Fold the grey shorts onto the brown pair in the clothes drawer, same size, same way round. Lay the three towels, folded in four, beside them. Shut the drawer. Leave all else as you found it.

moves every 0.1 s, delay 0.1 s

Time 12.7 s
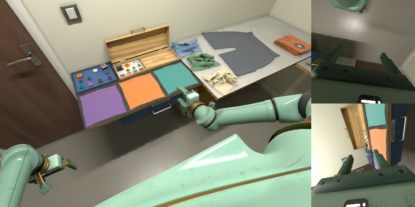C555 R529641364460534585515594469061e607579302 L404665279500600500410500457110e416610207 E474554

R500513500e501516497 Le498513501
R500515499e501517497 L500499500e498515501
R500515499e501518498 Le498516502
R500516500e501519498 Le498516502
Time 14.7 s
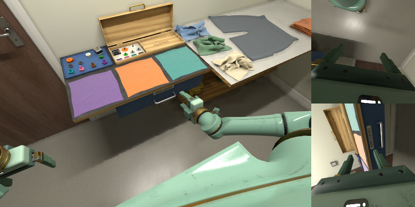C555 R533643357459535584515594469061e612584290 L407622271499600500410499457110e392594206 E474554

R500520499e500521499 Le479500506
R500519500e500520500 Le481500506
R500519500e500520500 Le482501507
R500520500e500521499 Le483501507
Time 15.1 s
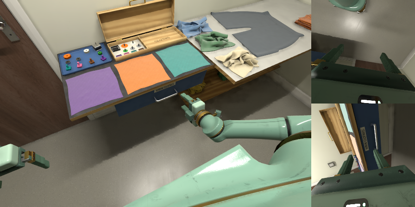C555 R534642354459534584515594469061e613584288 L409614269499600500410499457110e385585206 E474554

R500520500e500521499 Le484500507
R500519500e500520500 L500500500e485501507
R501519500e501520500 Le486501508
R501519500e501521499 Le486501508
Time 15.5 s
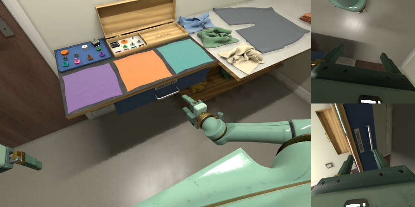C555 R535642351459535584515594469061e614584284 L410605266499600500410500457110e380577206 E474554

R500518499e501520500 Le487501508
R500517499e501519501 Le488502508
R500517500e501519501 Le489502508
R500516500e501518500 Le490502507
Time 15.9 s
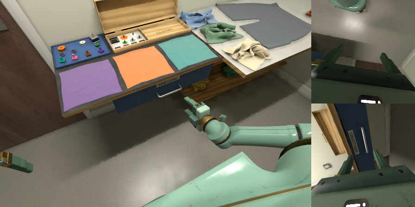C555 R537641347459535584515594469061e617583281 L412595262499600500410499457110e376568206 E474554

R500515500e500516499 L500501500e492502506
R500513500e500515498 Le493502506
R499512500e500514498 Le494502505
R500511500e500513498 Le495501505
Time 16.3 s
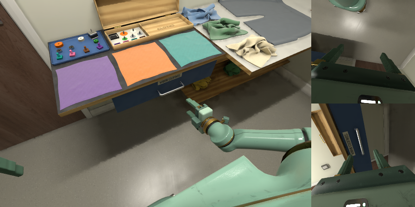C555 R539640344459534584515594469061e618581277 L413588259499600500410500457110e374561205 E474554

R500510499e500511498 Le496501504
R500509499e499510498 Le496502504
R500508500e500509497
R500507500e499509496
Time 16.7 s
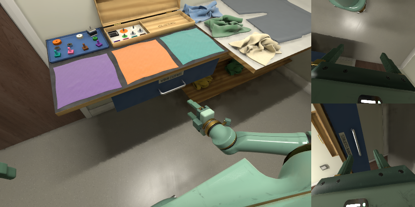C555 R540640343459535584515594469061e619582275 L414584257499600500410500457110e373557205 E474554

R500505500e499507496
R500503499e500505496
Re500504496
R500501500
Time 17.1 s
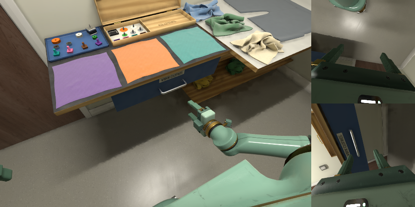C555 R540640342459534585515594469061e619582272 L415582256500600500410500456110e373556205 E474554

hold
hold
hold
R493498515500500501495
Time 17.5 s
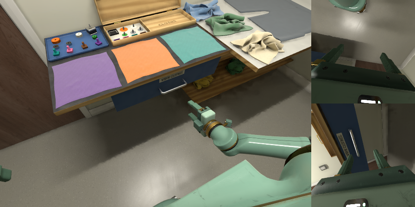C555 R540640342459534584515594469061e619582272 L415582256500600500410500456110e373556204 E474554

R485497531500500501490
R481497538
R482497536500500500495
R482496536
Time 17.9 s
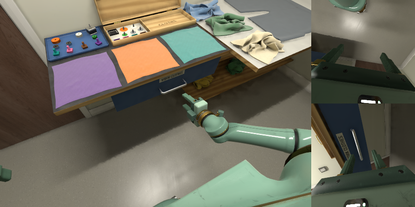C555 R533638357459534585514594470046e612588279 L415582256500600500410500456110e373556204 E474554

R483496534
R489497521
hold
hold
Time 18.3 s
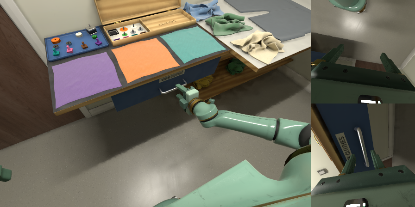C555 R528637366459534585514594470046e607590285 L415582256500600500410500457110e373556204 E474554

hold
hold
hold
R497503507
R493505514
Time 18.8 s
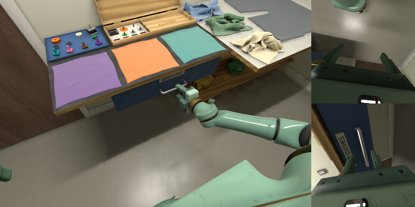C555 R527638367459534585514594469046e606591285 L415582256500600500410500456110e373556205 E474554

R491506517
R492505516
R496503509
R499501502
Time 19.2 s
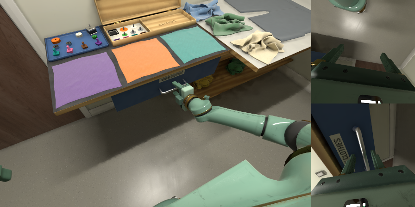C555 R524640373459534585514594469046e601593288 L415582256500600500410500456110e373556204 E474554

hold
hold
R500499500500500500493
hold
R500499499500500500493
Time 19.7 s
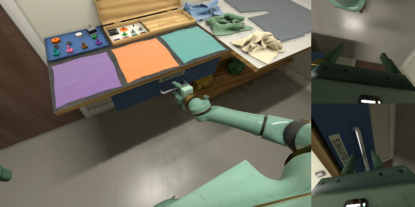C555 R524640374459534585514594469039e601593288 L415582256500600500410500456110e373556204 E474554

R500500499
R500500500500500500493
hold
R500499500500500500493
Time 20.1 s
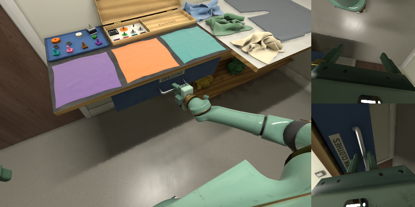C555 R524640374459534585514594469025e601593288 L415582256500600500410500456110e373556204 E474554

hold
R501499499501500500493
hold
R500496501500500500495
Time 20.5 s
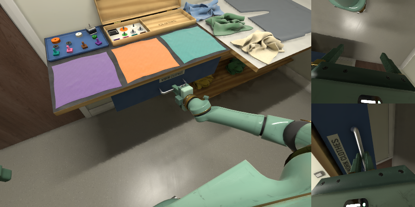C555 R524641373459534584515594469012e601593288 L415582256500600500410500457110e373556204 E474554

hold
hold
R500495501501501501504
L500500499
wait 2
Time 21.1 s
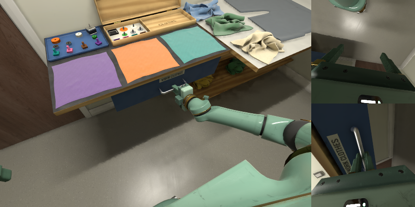C555 R524641373459535584515594469012e601593288 L415582256500600500410500456110e373556204 E474554

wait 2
R503495494e505497498
R507496488
R508496483
R509496483
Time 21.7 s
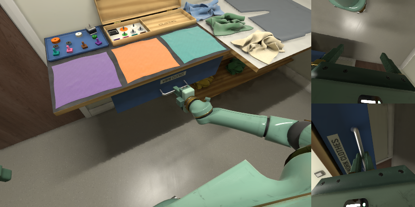C555 R526641369459535584515594469012e604592286 L415582256500600500410500456110e373556204 E474554

R508496484
R508496484
R508496484
R508496485
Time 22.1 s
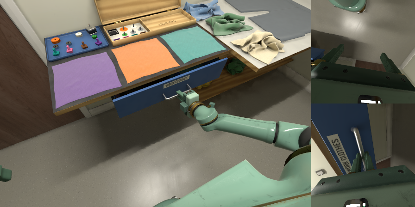C555 R530641361459535584515594469012e608591282 L415582256500600500410500456110e373556204 E474554

R505496490
hold
hold
R505498490
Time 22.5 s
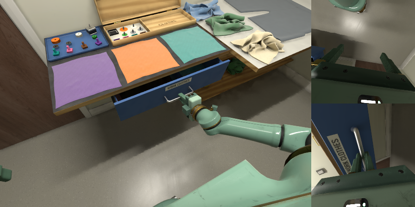C555 R531641360459535584515594469012e609590280 L415582256500600500410500456110e373556204 E474554

R508500483
R507500485
hold
R501500499500500500500
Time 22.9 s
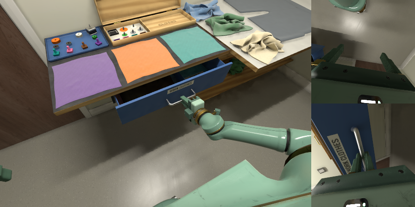C555 R533641356459534585515594469012e611589278 L414582256500600500410500456110e373556204 E474554

hold
B499500500
R500500499 B492500500
B479500500
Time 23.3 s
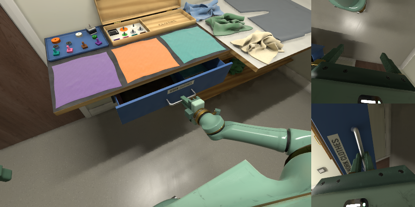C555 R533641356459534585515594470012e612589277 L415582256500600500410500456110e374556204 E474554

L501498497500500500500 B465499500
B454499500
B446499500
B442499500
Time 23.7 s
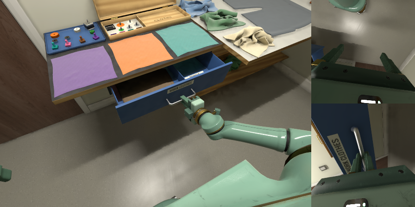C555 R533641356459534585515594470012e612589277 L414582256500600500410500456110e373556204 E474554

L501499499 B442499500
B446499500
B454500500
B466500500
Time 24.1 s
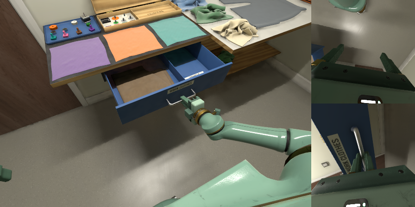C555 R533641356459534585515594470012e610589280 L414582256500600500410500456110e372556206 E474554

B480500500
hold
hold
hold
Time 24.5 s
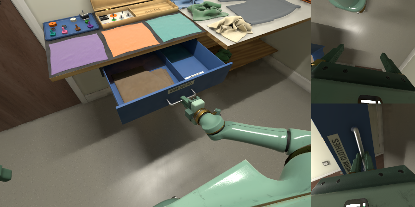C555 R533641356459534585515594470012e612589277 L415582256500600500410500456110e373556204 E474554

hold
R502499495500500500500
R504499491
R505499488
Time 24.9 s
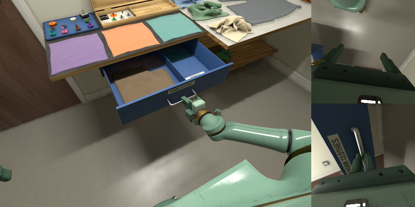C555 R534641354459534585515594470012e613589276 L415582256500600500410500457110e373556204 E474554

R506499487
R505499488
R504499489
R503499493
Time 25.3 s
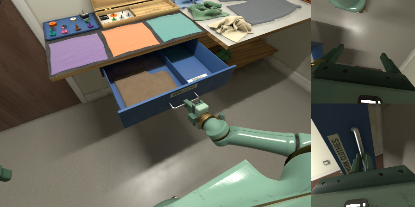C555 R536641350459534585515594470012e615587274 L415582256500600500410500456110e373556204 E474554

hold
hold
R502499494
R504499490
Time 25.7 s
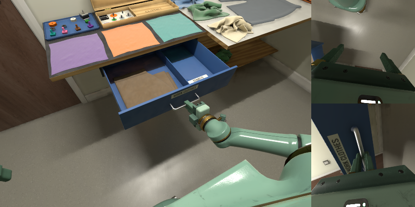C555 R537641348459534585515594470012e616587273 L415582256500600500410500456110e373556204 E474554

R505499488
R505499488
R505499488
R505499489
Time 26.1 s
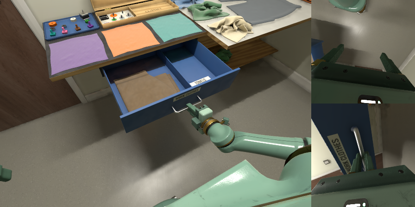C555 R540641343459534585515594470012e618585270 L415582256500600500410500456110e373556204 E474554

R503499492
hold
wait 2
R502500494
R504500490
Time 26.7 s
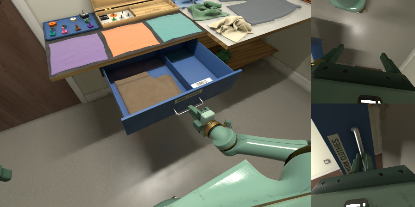C555 R540641342459534585515594470012e619584269 L415582256500600500410500456110e373556204 E474554

R505500487
R505500487
R505500488
R505500489
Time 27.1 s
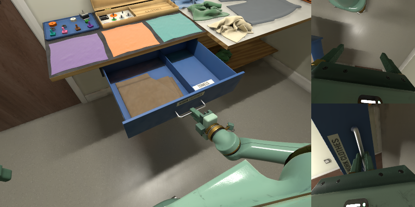C555 R542641338459534585515594470012e621582267 L415582256500600500410500456110e373556204 E474554

R503500492
hold
hold
hold
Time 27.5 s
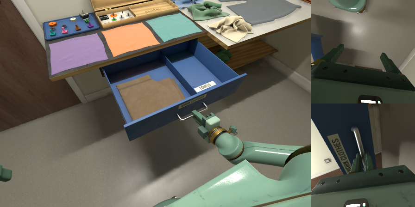C555 R544641336459534585515594470012e621582266 L415582256500600500410500456110e373556204 E474554

R502500494e502497501
R504500490
R505500488
R505500487
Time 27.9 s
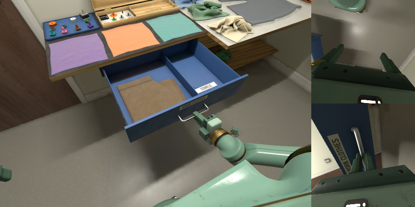C555 R545641333459534585515594470012e622580265 L415582256500600500410500456110e373556204 E474554

R505500488
R505500489
R503500492
hold
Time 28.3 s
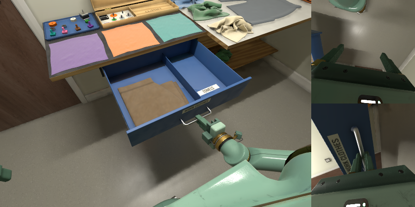C555 R547641329459534585515594470012e624579264 L415582256500600500410500456110e373556204 E474554

hold
hold
R500500498500500500534
hold
hold
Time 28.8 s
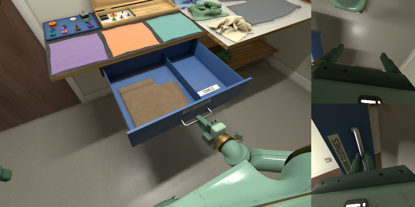C555 R547641329459534585515594470042e624579263 L415582256500600500410500456110e373556204 E474554

hold
R504496491500500500504
R512490475
R513489473
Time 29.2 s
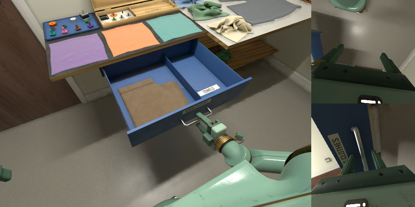C555 R548640326459534585515594470050e626575262 L415582256500600500410500456110e373556204 E474554

R507494486
hold
R500500500
hold
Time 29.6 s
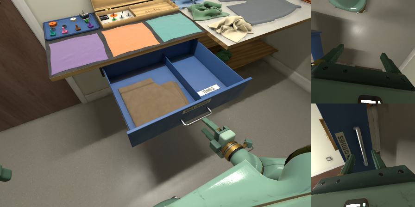C555 R551638320459534585515594470050e627573261 L415582256500600500410500456110e373556204 E474554

R500498499 L500498499
R500495500e500497497 L500495499e498486496
R500490500e500494491 L501490500e498474493
R500485500e500490488 L501485499e500469492
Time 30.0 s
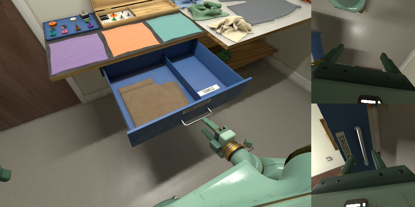C555 R551637321459533585515594470050e627573260 L414582257500600500410500456110e372552204 E474554

R501482499e500487487 L500481499501500500500e501468492
R501478500e501484487 L500477499e501467493
R500473500e502482488 L500473499e502466495
R500474500e502482489 L500474500e502468496
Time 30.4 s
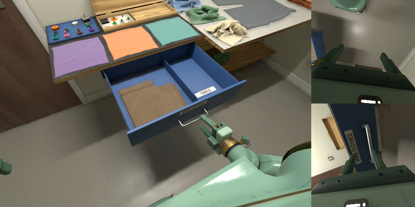C555 R549637325459533585515594470050e626574258 L413581260500600500410500456110e371545204 E474554

R500478499e500485490 L500478500e503473497
R500480500e500485491 L501480500e503475497
R500479500e500485492 L501479500e503475497
R500480500e500485492 L500480500e503476497
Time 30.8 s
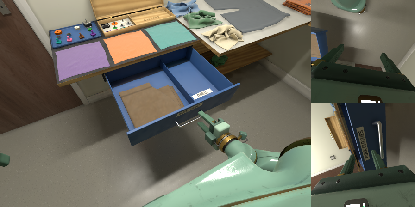C555 R547636328459533585515594470050e625576257 L411580264500600500410500456110e370542207 E474554

R500480499e500485492 L500480499e503477496
R500479500e499485492 L500480499e503477497
R500481500e499485493 L500481500e503477497
R500480500e499484493 L500479500e503476497
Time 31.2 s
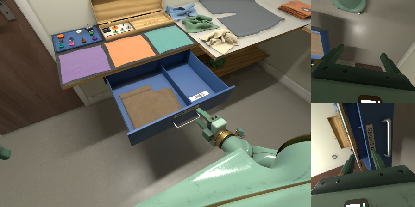C555 R546636331459533585515594470050e623578257 L409580267500600500410500456110e370541209 E474554

R500478500e499483492 L500478500e503474497
R501478499e499483492 L500478500e502474498
R501480499e499484493 L500479500e502476498
R500480500e499484494 L500479500e502477498
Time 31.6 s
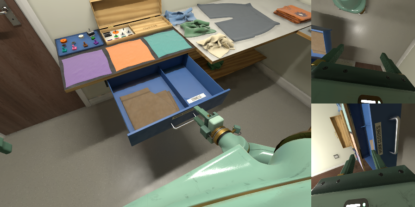C555 R544636334459533585515594470050e621581257 L408581270500600500410500456110e370540210 E474554

R500479500e499484493 L500479500e502476498
R500480500e498484493 L500481500e502477498
R500480500e498484493 L500481499e502477498
R500479500e498484493 L500479500e502476499
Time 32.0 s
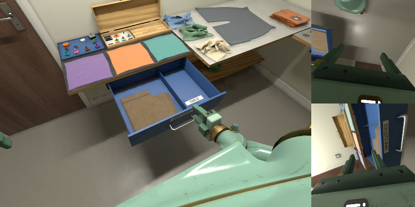C555 R543637337459533585515594470050e619584257 L407581273500600500410500456110e369540212 E474554

R500480499e498484493 L500479500e502476499
R500479499e498484492 L500478500e502475499
R500479500e497484492 L500480500e502476499
R501481500e496485491 L500482500e502477499
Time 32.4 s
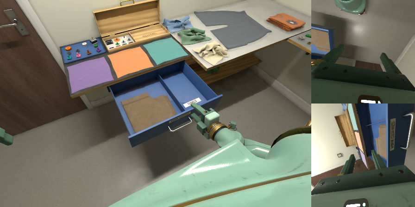C555 R542637339459533585515594470050e617585255 L406581275500600500410500456110e369537213 E474554

R500484500e494487489 L500484500e502477499
R500488499e494491489 L500487500e501481499
R500492500e495496490 L500492500500500500500e501487500
Re496500492
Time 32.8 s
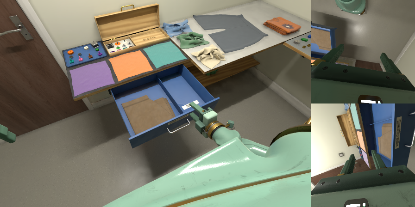C555 R541639340459533585515594470050e614589252 L405583276500600500410500456110e369537214 E474554

hold
hold
R500499500499501500505 L501500500
R497499504495506502500 L501505501
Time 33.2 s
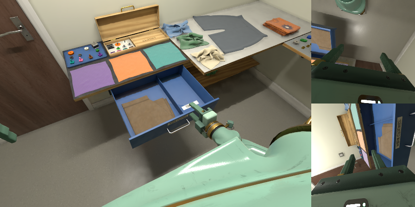C555 R541639341459534585515594470050e613590252 L405584276500600500410500456110e369537214 E474554

R494499509491510504500 L502512503500500500497
R493500510488512504500 L502516504
R492500510487513504503 L503516504
R492500509487513504500 L503516503
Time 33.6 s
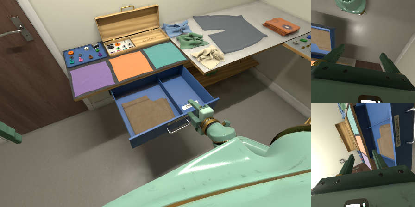C555 R539639344470544585504589455058e610594258 L406589278500600500410500456107e369540216 E474554

R492500509488513504503 L503516503500500500497
R492500509488513504500 L503515504
R492500509488512504500 L502515504
R492500509488512504500 L502516504
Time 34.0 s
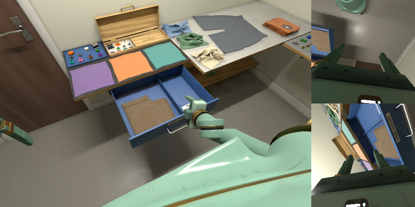C555 R535639348483557580489580441061e601601262 L407596280500600500410500456104e370544218 E474554

R492500508488513504505 L503516503500500500497
R492500508487513505500 L503516503500500500507
R492499508488513505503 L502515504
R492499508488513504500 L503516504
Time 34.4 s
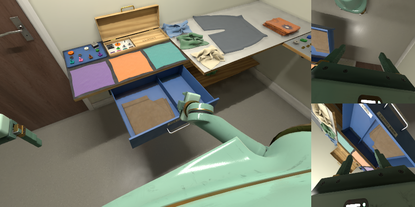C555 R532640352493571571472566431069e587609265 L408603281500600499410499456101e371548220 E474554

R492500508488513504503 L503516503500500500496
R491499508488513504500 L503516503
R491499508488513504500 L503515504
R491499508488513504500 L502515504
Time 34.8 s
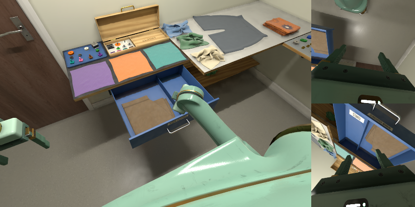C555 R528640356501582557454551427072e568614270 L409611283500600499410499456097e372552222 E474554

R491499507488513504505 L503516504501500500497
R491499507488513504500 L503516503
R491499507488513504503 L502515503
R491499507488513504500 L503515504
